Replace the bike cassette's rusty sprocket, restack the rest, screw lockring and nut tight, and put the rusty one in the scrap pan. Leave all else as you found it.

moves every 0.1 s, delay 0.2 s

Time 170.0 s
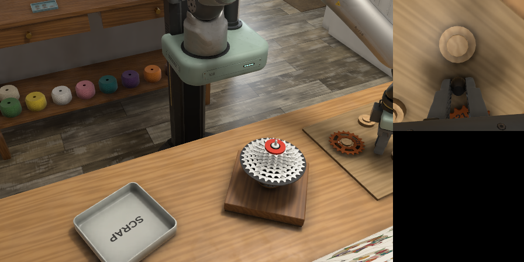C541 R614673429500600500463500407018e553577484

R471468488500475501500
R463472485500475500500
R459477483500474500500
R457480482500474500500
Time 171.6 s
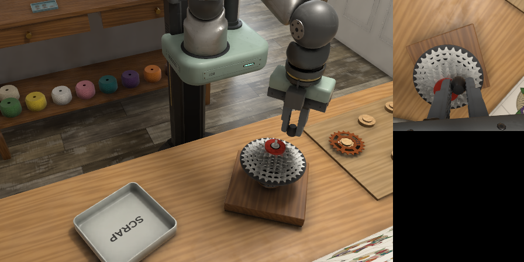C541 R547635401500600500591500458018e508563481

R494505498500486500500
R498503499500495500500
R501501500
hold
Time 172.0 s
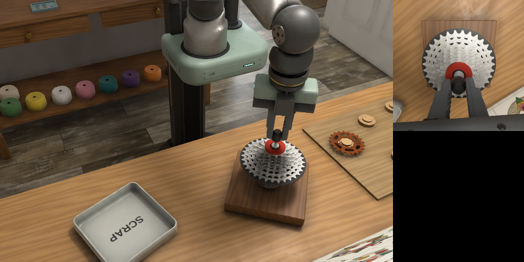C541 R541636398500600500599500484018e503565480

hold
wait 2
R500503500
R500507500
R500509500
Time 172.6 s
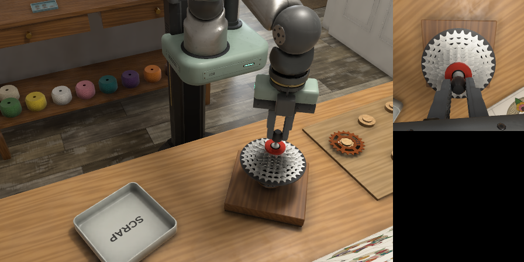C541 R541636398500600500599500485018e503565479

R500508500
R500505500
hold
hold
